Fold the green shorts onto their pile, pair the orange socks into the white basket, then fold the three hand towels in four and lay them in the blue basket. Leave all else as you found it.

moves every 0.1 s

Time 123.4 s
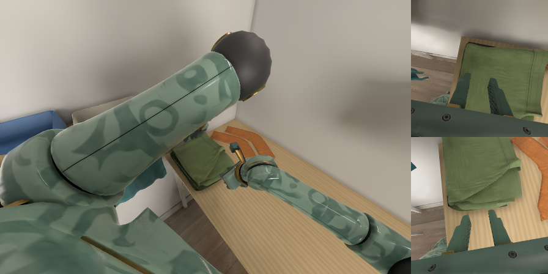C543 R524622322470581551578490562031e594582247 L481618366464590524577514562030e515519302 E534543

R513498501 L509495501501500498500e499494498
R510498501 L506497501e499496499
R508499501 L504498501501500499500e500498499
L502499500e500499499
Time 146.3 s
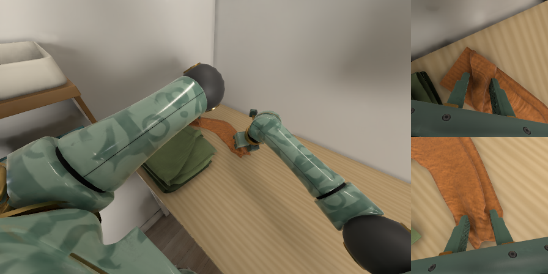C543 R542612349491588547598500519035e575572257 L487611401493595531598500521035e502533316 E534543

hold
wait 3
R500496499 L501496499
R501492499500500500505 L502492499500500500503
R502487499 L503487499
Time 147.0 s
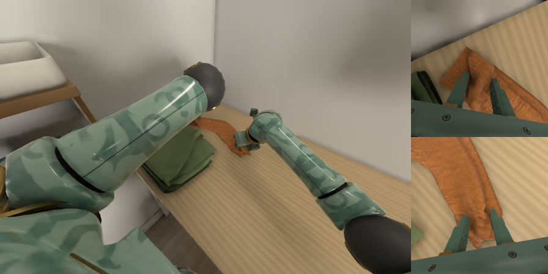C543 R542611348491588547598500519035e575572257 L487610400493595531598500521036e502532316 E534543

R503484499500500500506 L503484500
R503482499 L503481499
R502481499500501500500 L504478497
R502480500501505500500 L504475495499500500500
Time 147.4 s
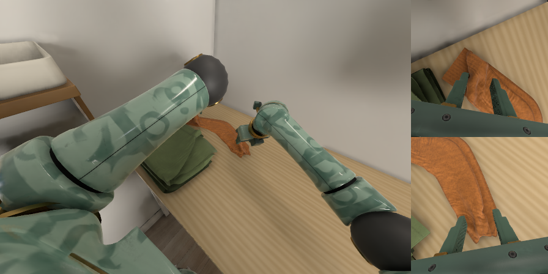C543 R543603348491588547598500518045e577569258 L489601400493595532598500521038e503528314 E534543

R502481501501508500500 L504474494497500500503e498483497
R501481502501509500500 L503474494497500499500e497482497
R499482502501510500503 L502474493497500499500e498484496
R499482502501510500500 L501474491497500500500e499484494
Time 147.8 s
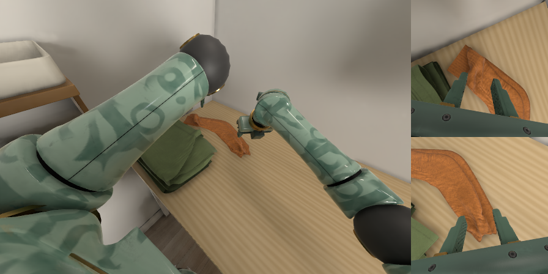C543 R544595349497587549600500505048e576565260 L491590397494596527598500521041e502520312 E534543

R498483503501509500500 L500474489497500500500e499483493
R498485504502509500500 L499475488497500499500
R497486504502510500500 L499475488497499499500
R496489504501509500500 L498477488497500500500
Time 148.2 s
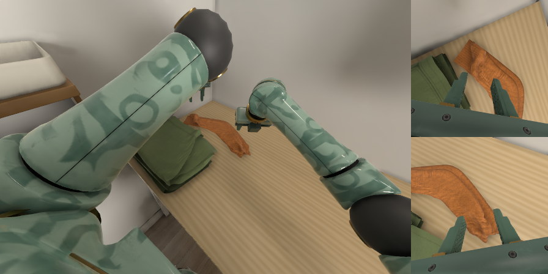C543 R543589351505586550600500491048e573560262 L491579393495597523598500522041e502513309 E534543

R496490504501508500500 L498479488497500500500
R496493504501507500500 L498482488
R496495503501506500503 L497485489498500499500
R497496502501504499500 L498489492
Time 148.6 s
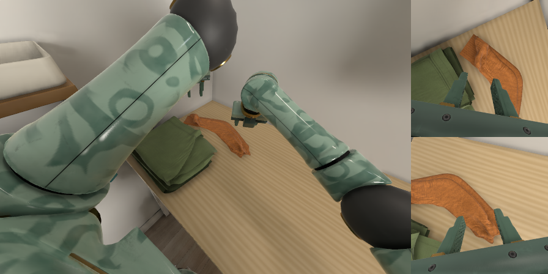C543 R542586353510586550598500480051e568557264 L490572388496598520598500522041e502508305 E534543

R498497502501503499500 L498492494499500500500
hold
hold
hold
